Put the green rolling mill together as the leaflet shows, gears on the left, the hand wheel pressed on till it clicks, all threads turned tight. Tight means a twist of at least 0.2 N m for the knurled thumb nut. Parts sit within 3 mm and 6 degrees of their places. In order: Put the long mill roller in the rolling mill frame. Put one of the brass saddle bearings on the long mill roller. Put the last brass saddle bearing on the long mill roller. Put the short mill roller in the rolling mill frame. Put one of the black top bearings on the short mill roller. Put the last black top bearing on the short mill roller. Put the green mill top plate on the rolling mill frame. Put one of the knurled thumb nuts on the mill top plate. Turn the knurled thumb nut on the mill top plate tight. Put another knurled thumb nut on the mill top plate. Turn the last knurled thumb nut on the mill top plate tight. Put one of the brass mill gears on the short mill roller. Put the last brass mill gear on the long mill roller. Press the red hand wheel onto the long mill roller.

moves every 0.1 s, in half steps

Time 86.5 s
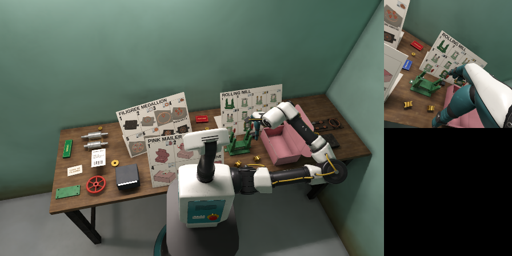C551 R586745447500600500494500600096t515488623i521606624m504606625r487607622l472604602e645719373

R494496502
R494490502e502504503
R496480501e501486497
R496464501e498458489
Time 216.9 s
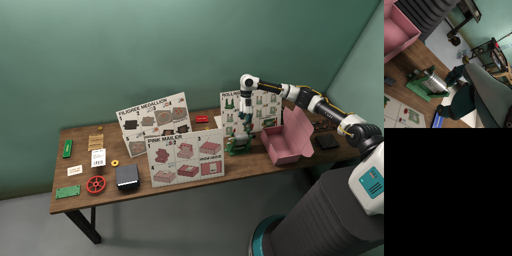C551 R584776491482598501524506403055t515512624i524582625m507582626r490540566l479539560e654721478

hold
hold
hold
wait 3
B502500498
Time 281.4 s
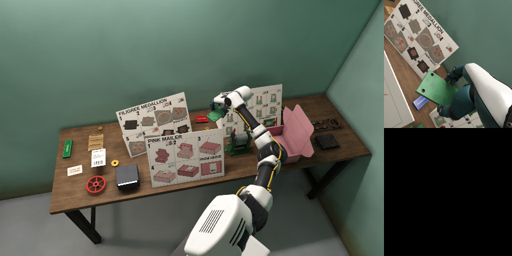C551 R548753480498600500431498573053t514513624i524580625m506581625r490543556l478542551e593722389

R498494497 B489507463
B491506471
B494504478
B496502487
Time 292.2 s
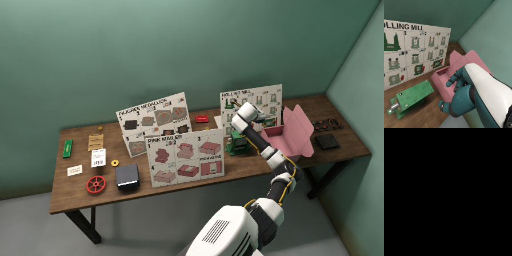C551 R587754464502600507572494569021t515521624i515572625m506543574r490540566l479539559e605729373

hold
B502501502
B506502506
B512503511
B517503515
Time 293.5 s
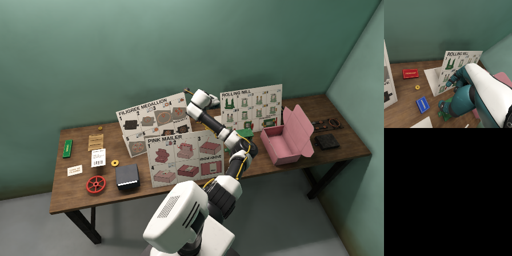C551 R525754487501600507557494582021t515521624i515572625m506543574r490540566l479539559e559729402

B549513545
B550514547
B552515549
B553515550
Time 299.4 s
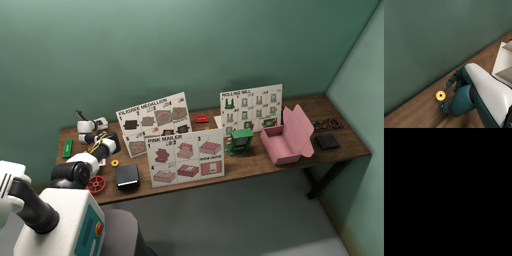C551 R362822507470590532574501567021t515521624i515572625m506543574r490540566l479539559e410747420

R488540508
R491530504
R496516501
hold
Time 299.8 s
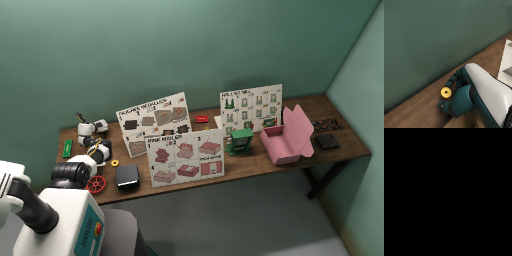C551 R360828508470590532573500568021t515521624i515572625m506543574r490540566l479539559e401754414

hold
hold
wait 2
R499494496t500506500i500495500
hold
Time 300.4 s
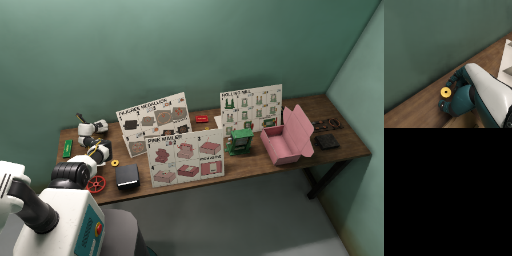C551 R360828508470590533574500568018t515524625i515570626m506543574r490540566l479539559e401754414

Ri500495500
Rt500505500i500495500
Rt500504500i500495500
Rt500502500i500494500
Rt500503499i500496499
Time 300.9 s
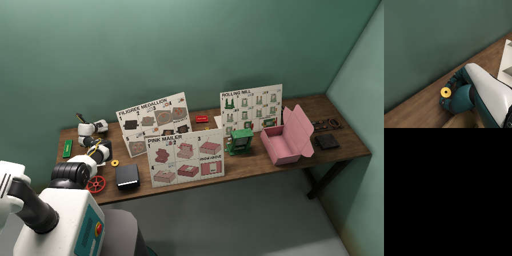C551 R360828508470590533574500568011t515528625i515565626m506543574r490540566l479539559e401754414

Rt501508497i501492497m500500497r500500498l500500498
R504480495t501510497i501492497r500500497l501500497
R511452488t501511498i501491498m500500497
R507428478500498500500m500500497r500500497l501501497
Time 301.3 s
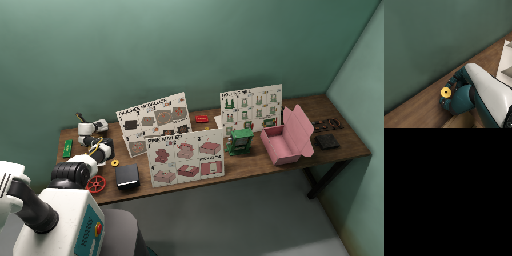C551 R361825508471590533574499568010t515529624i515564625m506543571r490540563l479539557e406752417

R480418467499488496500m500500497r500500497
R447418461500476493500i502490497m500500497l500500498
R418422457500468490500m500500497r500500497l500500498
R402428455500462490500
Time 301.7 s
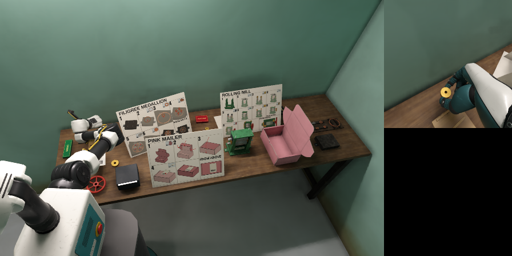C551 R354810501470591530564496576010t515529625i515564626m506544568r490540560l479540554e414736425

R397430454500460490500m500500497r500501497l500501498
R402430455500460490500
R405428456500460490500
R406426455502460492500m500501498r500501499l500501498
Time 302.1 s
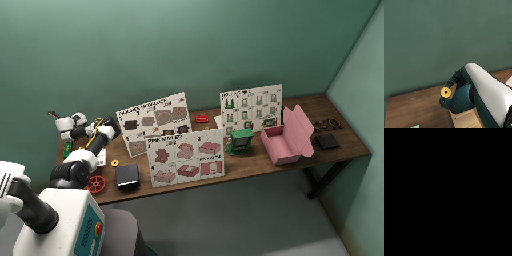C551 R334798493470593522542492590010t515529625i516564625m506544565r490541558l478541552e410729429

R407424452503460493500
R410426450503460493500
R412426448501458494500r499501499
R418426450501458494500
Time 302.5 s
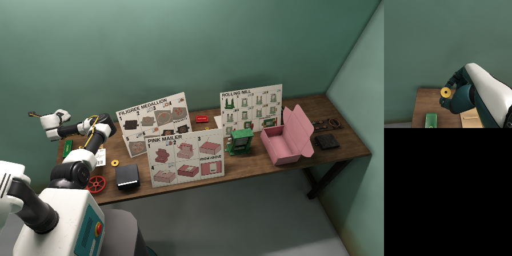C551 R317784483469594515516489598011t515529625i516564625m506545563r490542557l478542551e405727430

R420424450502458496500
R423422451503458498500
R428424450502458499500
R432424449502458499500
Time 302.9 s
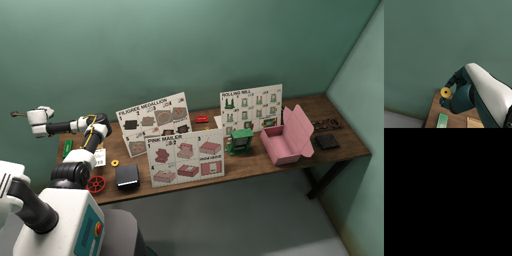C551 R302770473468594508487488598011t515529625i516564625m506545563r490542556l478542551e401727430

R438426451503458501500
R441428453501460502500
R450436459501464502500
R462448465501472502500
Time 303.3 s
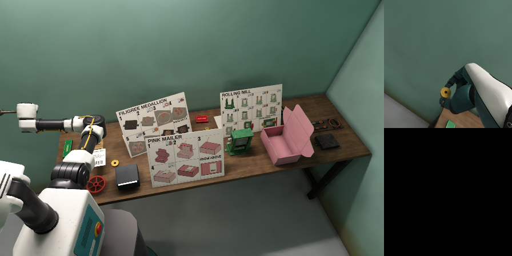C551 R290757464467594500462487592011t515529625i516564625m506545563r490542556l478542551e396729429

R478470479501484502500
hold
hold
hold
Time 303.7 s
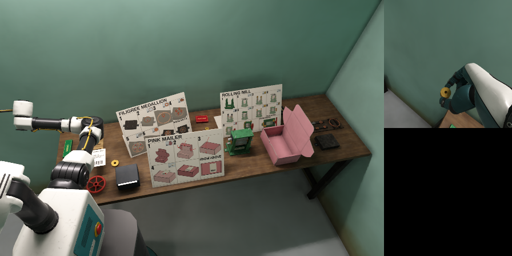C551 R287754462467594498456486589011t515529625i516564625m506545563r490542556l478542551e394730428

hold
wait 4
B498499499
B495499498
B491498497
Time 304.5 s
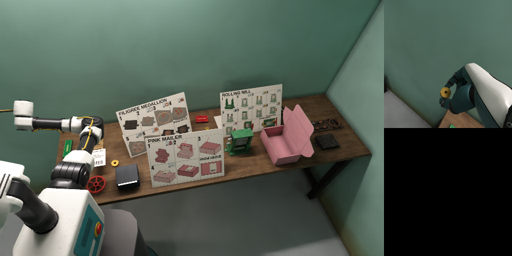C551 R288754462467594498456486589011t515529625i516564625m506545563r490542556l478542551e395730428

B487497496
B484495494
R506496498 B481494493
B477494492
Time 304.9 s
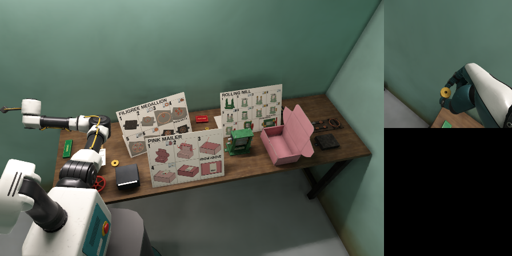C551 R297754466466594498458486590011t515529625i516564625m506545563r490542556l478542551e404730430

B473493490
B470492489
B467491488
B465491487
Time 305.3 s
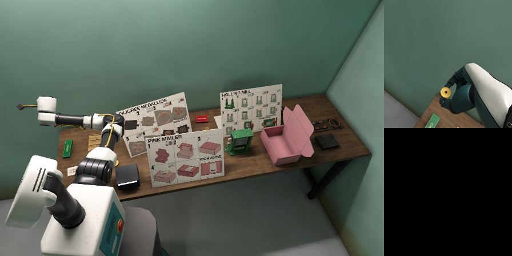C551 R315754472466594499460486591011t515529625i516564625m506545563r490542556l478542551e420730433

B461490486
B458489485
B455488484
B454487483
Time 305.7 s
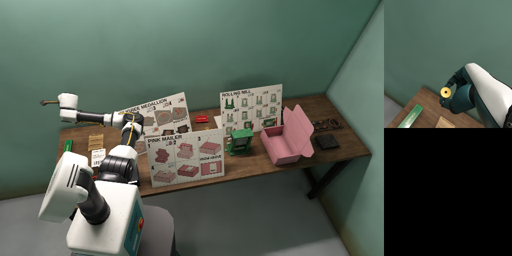C551 R339754479466594501464486592011t515529625i516564625m506545563r490542556l478542551e442730436

B451487482
B450487482
B447486481
B445485480
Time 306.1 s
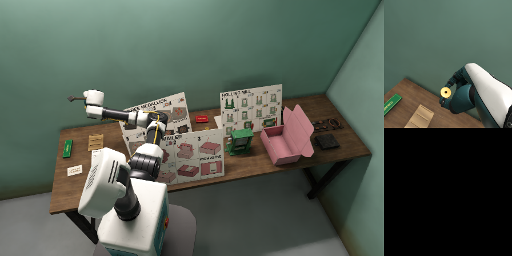C551 R370754487467594503469486594011t515529625i516564625m506545563r490542556l478542551e470730438

B443485479
B442485479
B442485479
B440485478
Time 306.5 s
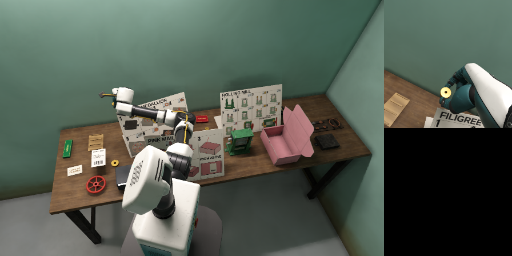C551 R406754494467594505475487596011t515529625i516564625m506545563r490542556l478542551e503730439

B440485478
B438484478
B438484478
R503496498 B439484478
